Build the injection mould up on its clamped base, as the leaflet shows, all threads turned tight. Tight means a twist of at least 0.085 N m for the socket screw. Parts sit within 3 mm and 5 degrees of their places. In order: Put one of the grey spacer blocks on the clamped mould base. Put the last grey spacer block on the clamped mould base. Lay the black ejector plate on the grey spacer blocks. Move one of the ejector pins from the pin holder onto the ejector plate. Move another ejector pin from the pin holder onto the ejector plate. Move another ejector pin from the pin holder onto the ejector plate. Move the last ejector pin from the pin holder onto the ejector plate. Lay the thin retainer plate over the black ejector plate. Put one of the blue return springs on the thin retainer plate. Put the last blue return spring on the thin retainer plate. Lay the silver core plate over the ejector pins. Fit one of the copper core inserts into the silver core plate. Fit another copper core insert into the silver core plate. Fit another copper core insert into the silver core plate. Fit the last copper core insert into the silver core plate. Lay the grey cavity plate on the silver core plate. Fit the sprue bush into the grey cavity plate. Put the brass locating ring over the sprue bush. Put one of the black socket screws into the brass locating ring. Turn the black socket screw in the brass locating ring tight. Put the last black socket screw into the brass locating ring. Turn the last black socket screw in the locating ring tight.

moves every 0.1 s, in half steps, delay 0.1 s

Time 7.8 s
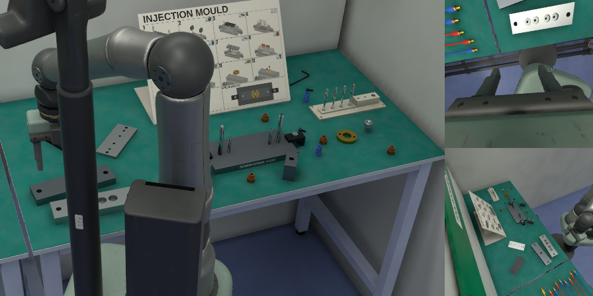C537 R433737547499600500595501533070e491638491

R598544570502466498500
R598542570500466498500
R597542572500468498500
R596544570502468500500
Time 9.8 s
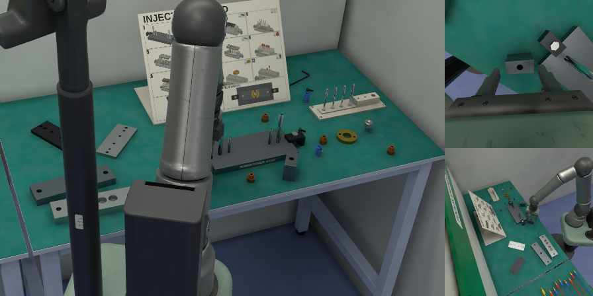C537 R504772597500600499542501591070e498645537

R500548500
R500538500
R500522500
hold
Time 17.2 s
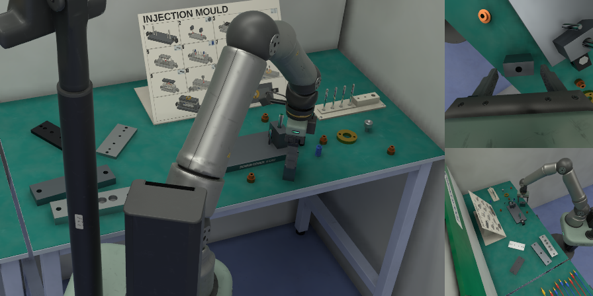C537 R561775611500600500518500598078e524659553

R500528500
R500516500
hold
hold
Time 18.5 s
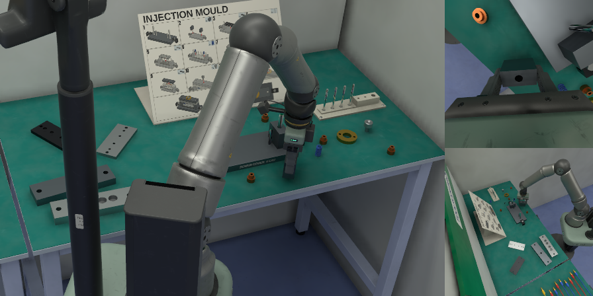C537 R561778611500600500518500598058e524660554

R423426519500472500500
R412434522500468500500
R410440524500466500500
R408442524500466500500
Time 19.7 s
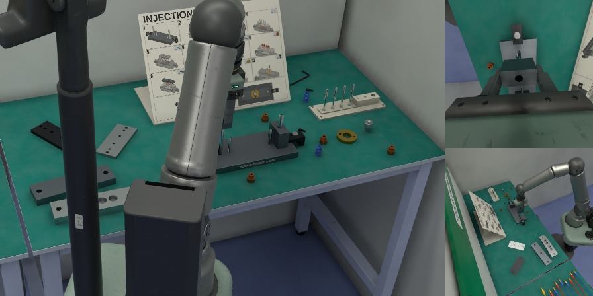C537 R516752622500600500461501592058e506649544

hold
R500502500
R500510500502500502500
R500516500
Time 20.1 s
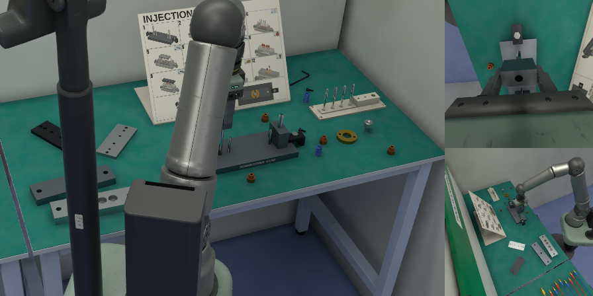C537 R516753622500600500462500592058e506649544

R502518500
R500532500
R498548500
R498554500
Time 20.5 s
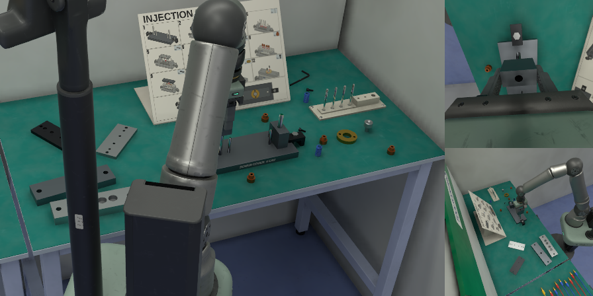C537 R516758622499600500462499592058e507650546

R500552500
R500552500e499520530
R498550500e499520530
R498538500
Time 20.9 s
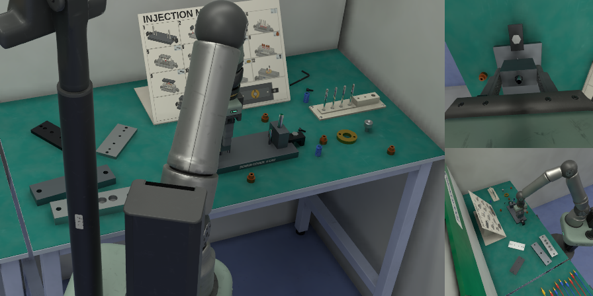C537 R516771622499600500462499592058e508654553

R500522500
R500508500
hold
hold
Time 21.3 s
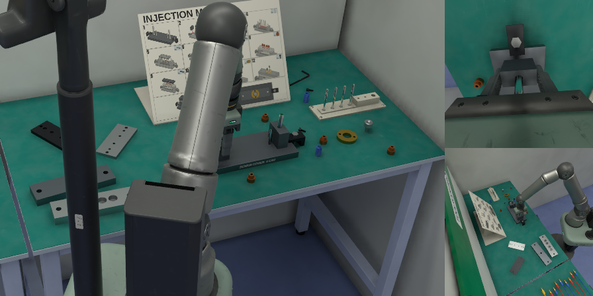C537 R516777622500600500462500592058e508657556

R500502500500500500512
hold
hold
hold
R500482500
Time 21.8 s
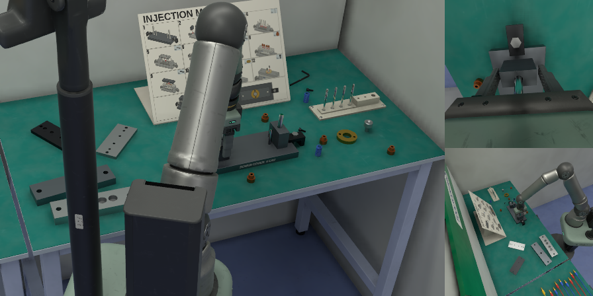C537 R516777622500600500462500592070e508657556

R500448500
R490414501500504500500
R474394502500512500500
R444414507500520500508
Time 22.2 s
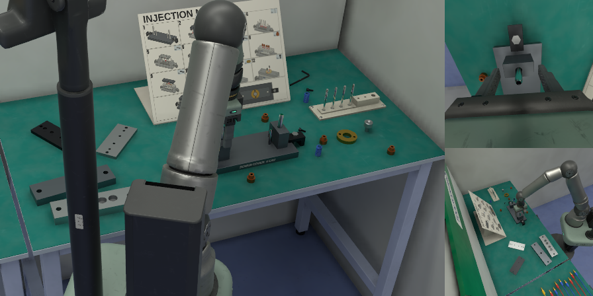C537 R515767622499600500463499593070e507653551

R407456514500528500500
R381498518498532500500
R375522517498532500500
R377534517500532500500
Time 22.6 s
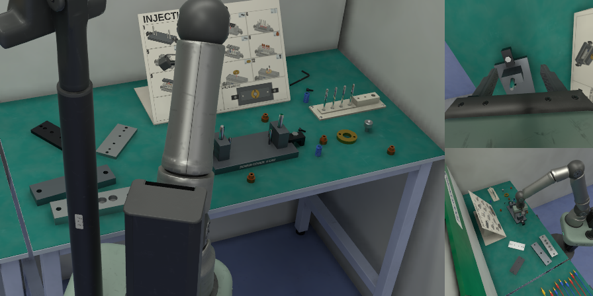C537 R497756625500600500481500598078e499650547

R375536517500534500500
R375536517500534500500
R377534519500534500500
R379534519500532502500
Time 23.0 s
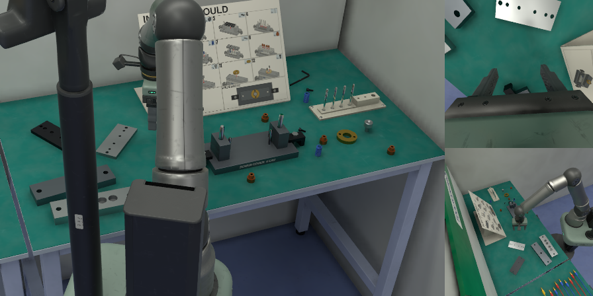C537 R470763628500600500507500600078e487655555

R377534517502532502500e428538528
R377534517502534500500
R375534517500534500500
R379536519500534502500
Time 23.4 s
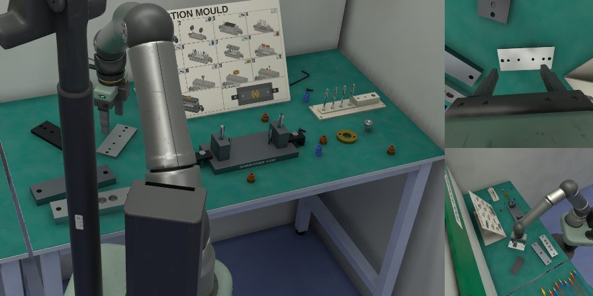C537 R442771632500600500531500595078e471663562

R377536517500532502500
R387532516500530500500
R405528512500526500500
R434518508502518500500
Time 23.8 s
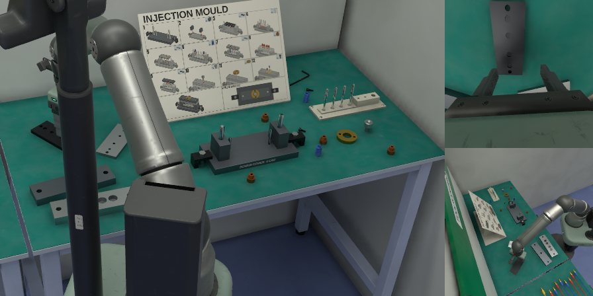C537 R416778636500600499554500584078e456676567

R472506504
hold
R502500500500500502500
hold
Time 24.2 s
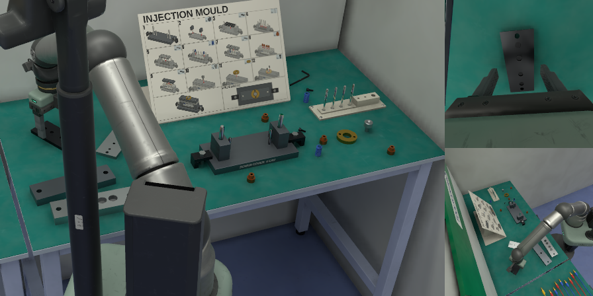C537 R408781637501600500560499580078e450681568

hold
R502512502
R502526504
R502532502
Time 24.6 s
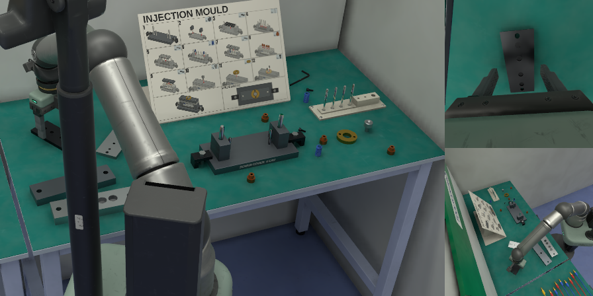C537 R408781637500600500560500580078e450681568

R500526500
R500516500
hold
hold
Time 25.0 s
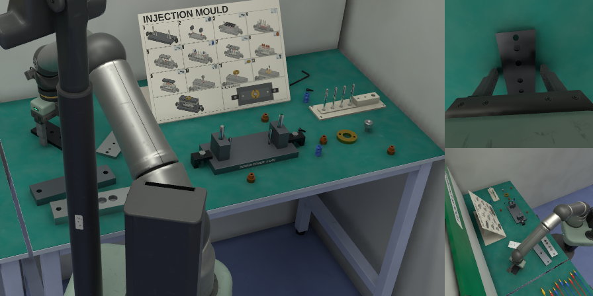C537 R408787637500600500560500580078e450684570

hold
R500500500500500500460
R500500500500500500460
R500500500500500500460
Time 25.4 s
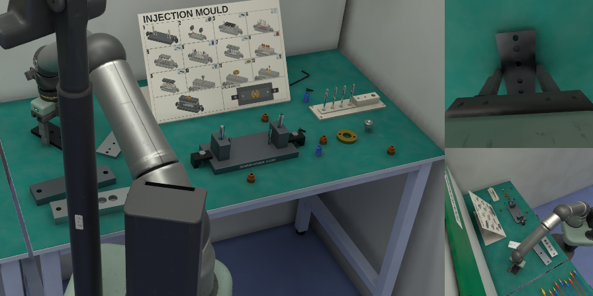C537 R408787637500600500560500580057e450684570

R500500500500500500490
R500484498500500500490
R502454498500498500490
R514430479500486500500
R535424447500464500500
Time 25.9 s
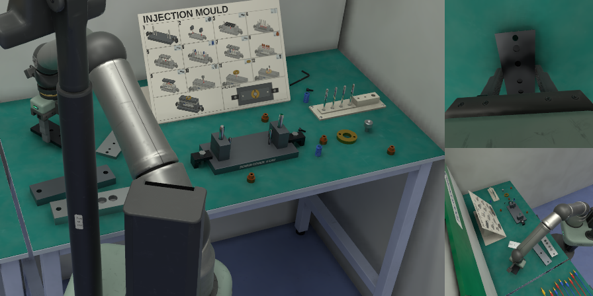C537 R408784637500600500560500580058e450682569

R551434419500448500500
R558444409500444500500
R560452406498442500500
R562454404498440500500
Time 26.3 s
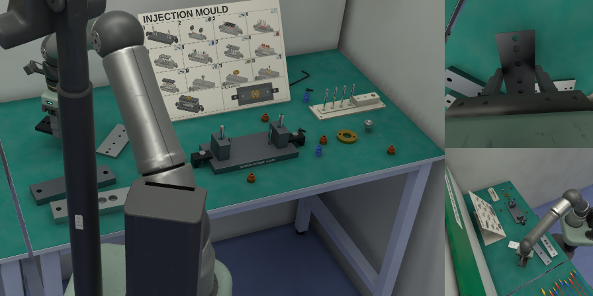C537 R418770622500600501530499596058e461664557

R562454404500440500500
R560454404500440498500
R555458415500446498500
R546464430498456500500
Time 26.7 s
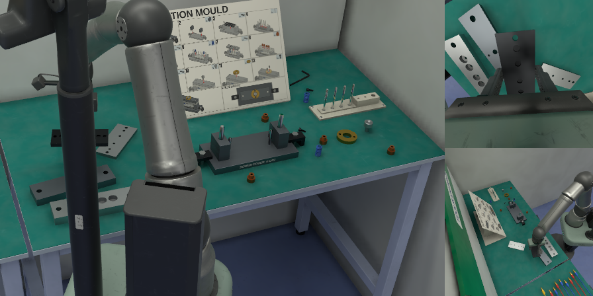C537 R431761601500600500484499599058e475649541

R530476453498470500500
R512488479
R502496496500496500500
hold
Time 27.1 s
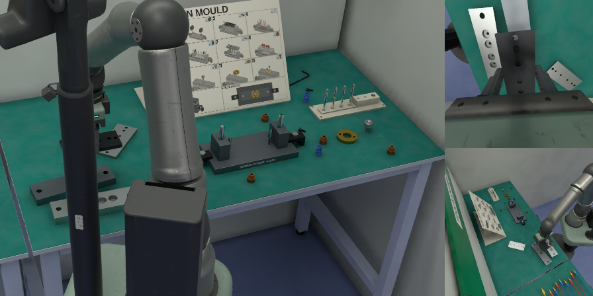C537 R438756590500600500462500592058e481644531

R500496500
B501498500
B504493500
B509485500
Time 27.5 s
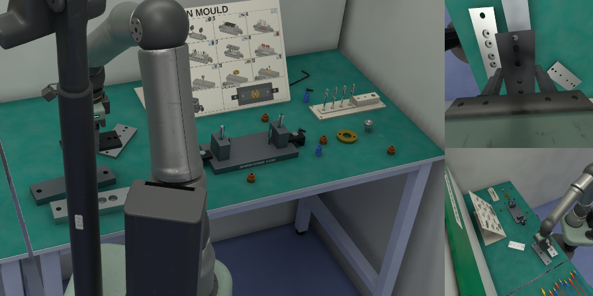C537 R439756590500600500461500592058e481643531

B514476500
B518468501
B522461501
B526456501
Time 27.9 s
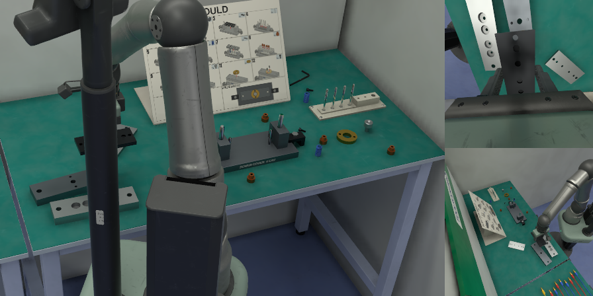C537 R449756594500600500461500592058e492644535

B528451501
B530446501
B532443501
B534441501
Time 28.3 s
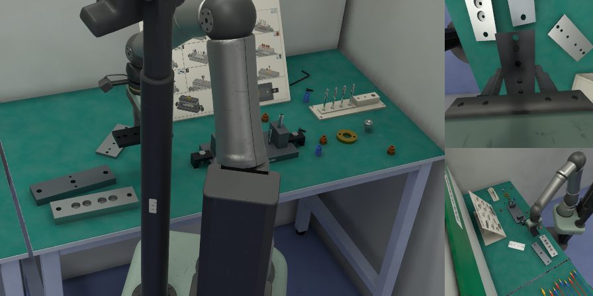C537 R471756603500600500461500592058e514644544

B534441501
B533441501
B532443501
B531446501
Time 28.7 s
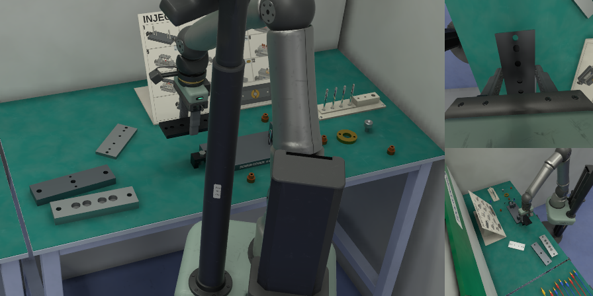C537 R499756615499600500461500592058e542644556

B529449501
B526453501
B522459501
B519467500
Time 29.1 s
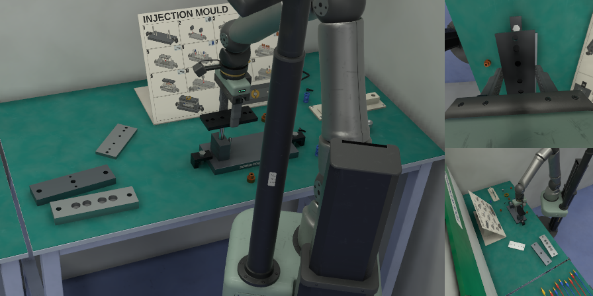C537 R522756625499600500461500592058e566644566

B515474500
B510481500
B506489500
hold
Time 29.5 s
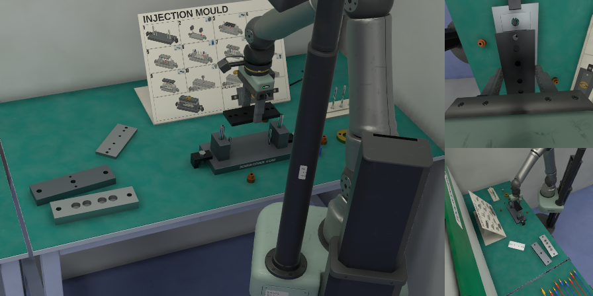C537 R536756630499600500461500592058e579644571

hold
hold
hold
hold
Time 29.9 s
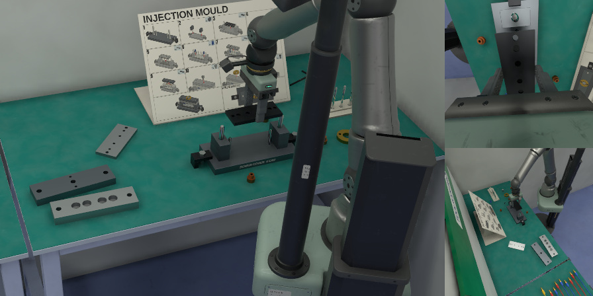C537 R536756630500600500461500592058e579644571

R498518498500502500500
R496542496
R496552498500502500500
R500546498
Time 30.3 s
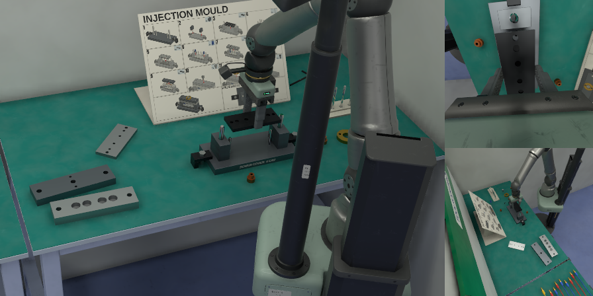C537 R535762630500600500461500592058e578645574

R502532500
R500520500
R500514500
R500514498
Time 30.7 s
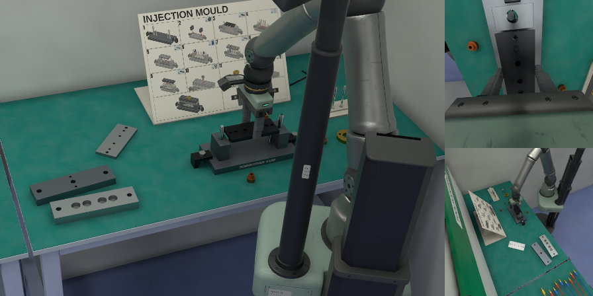C537 R535770630499600500462500592058e576647579

R500522498
R500532500
R500536500
R500534500
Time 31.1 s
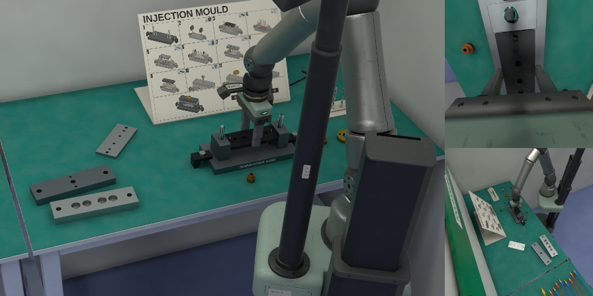C537 R535776630499600500462500592058e574649583

R500526500
R502518500
R502508500
hold
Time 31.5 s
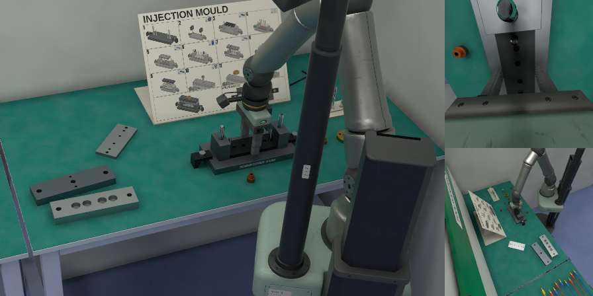C537 R536782630499600500462500592058e572652587

hold
R500500500500500500512
hold
hold
hold
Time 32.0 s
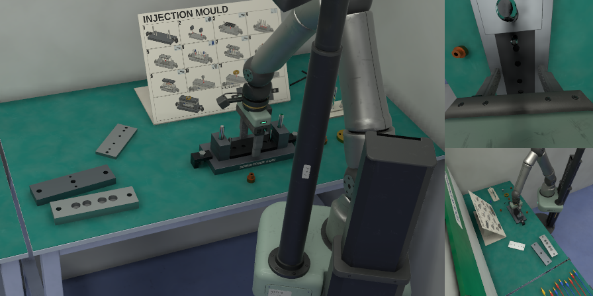C537 R536782630499600500462500592070e572652587

R500494498
R500466500500504500500
R502432502500510500500
R507402507500518500500
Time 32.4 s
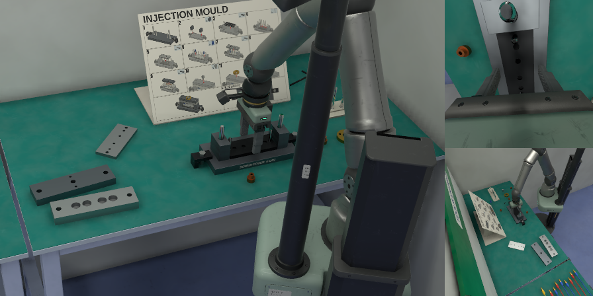C537 R536777630499600500464500593070e573651585

R518392517500528500460
R546412542498542500460
R572442568498556500460
R586476583500564498488
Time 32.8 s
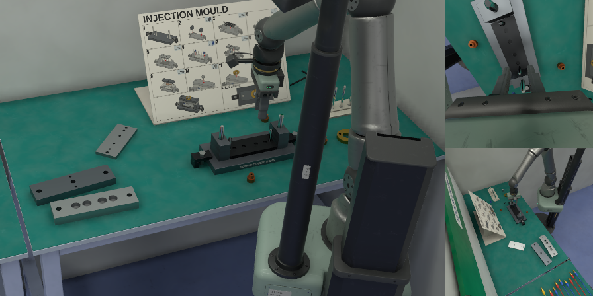C537 R543757636499600500489500599030e580644574

R590498584500568498500
R592508586500568500500
R592510586500568500500
R590510584500568500500
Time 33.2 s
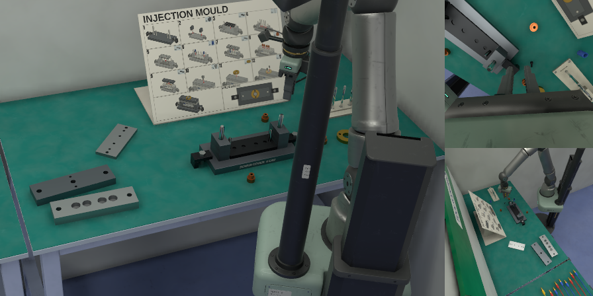C537 R562756655500600500540500592019e583647581

R590510584500568500500
R594508584502568498500
R590512583502564498500e505540558
R572522568500554500500e503540556
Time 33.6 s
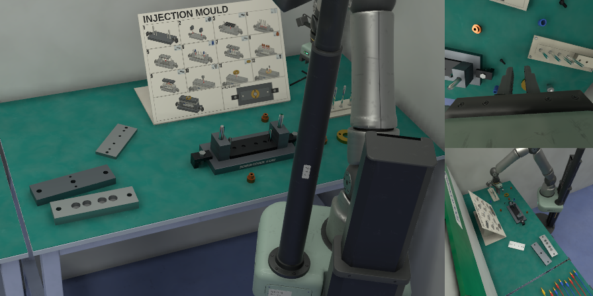C537 R582758674500600500580500560019e586654593

R551530550500540500500
R528520526502522500500
hold
R500500500
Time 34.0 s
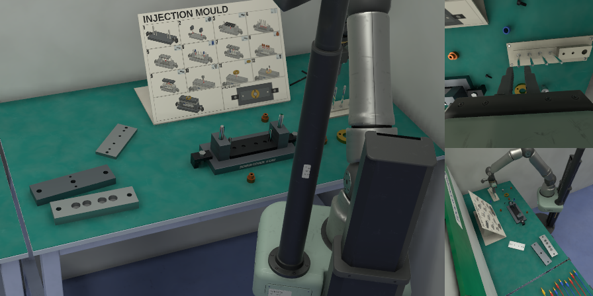C537 R592763683500600500593500538019e587661603

hold
hold
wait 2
R498498500
hold
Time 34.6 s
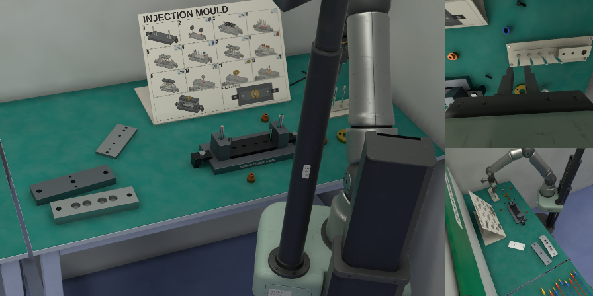C537 R592763683500600500592500538019e587661603

hold
hold
R502518498
R502538498
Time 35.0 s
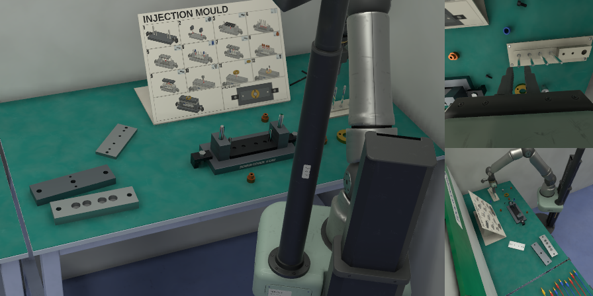C537 R592763683500600500592500538019e587661603

R500544500
R500540500
R500524500
R500508500
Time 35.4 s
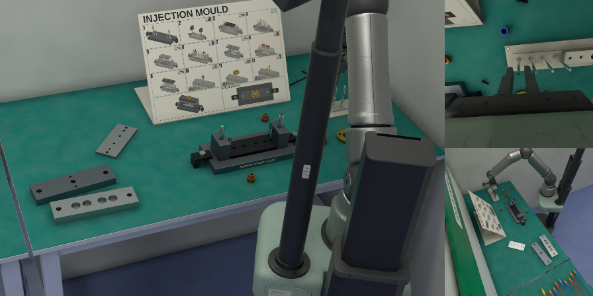C537 R592772682500600500592500538019e587664606

hold
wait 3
R500500500500500498481
hold
hold
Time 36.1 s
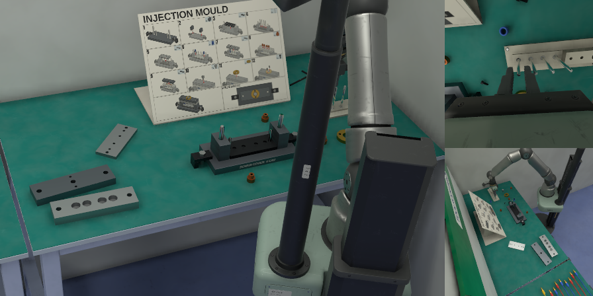C537 R592772682501600500592499538006e586664607

R500500500
R500484500
R498456500
R483442485
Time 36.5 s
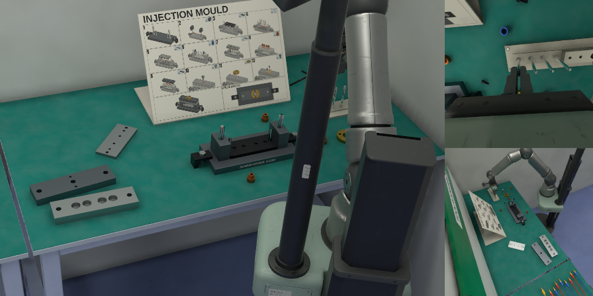C537 R592769683501600500592499538004e586664606

R454448460
R433460442
R424470434
R422478433498500502500
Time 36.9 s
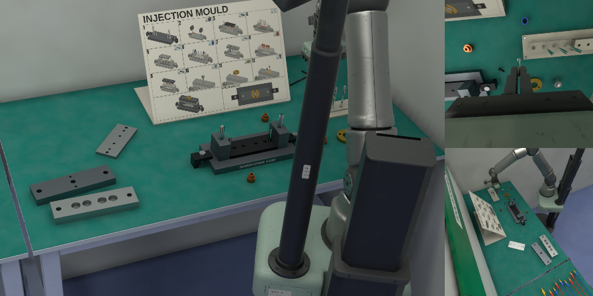C537 R581759673501600501592499538004e583656596

R420480431
R422480433
R422480433
R422480433
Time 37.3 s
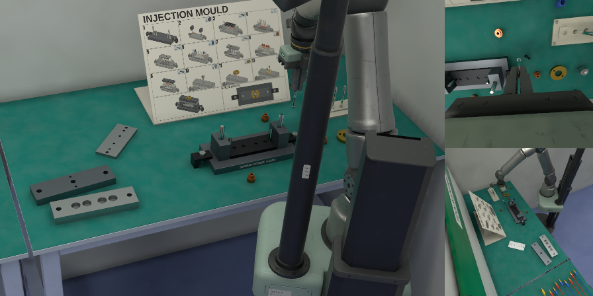C537 R564754658500600500592500538004e579649584

R420480433
R420480433
R422480433
R422484433
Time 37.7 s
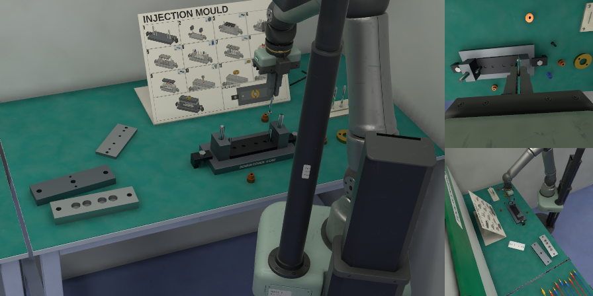C537 R546750643500600500592500538004e577645573

R420492433
R426512438
R437544445
R456566462
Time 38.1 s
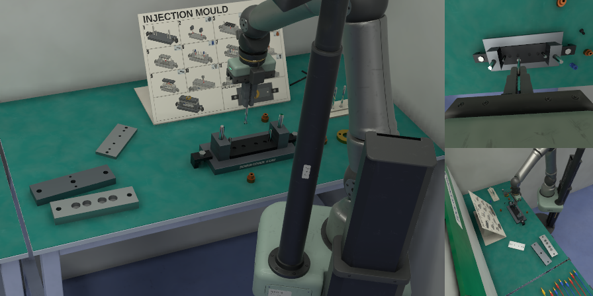C537 R530751629500600500592500538004e574643567

R478570482
R493552495
R500524500
hold
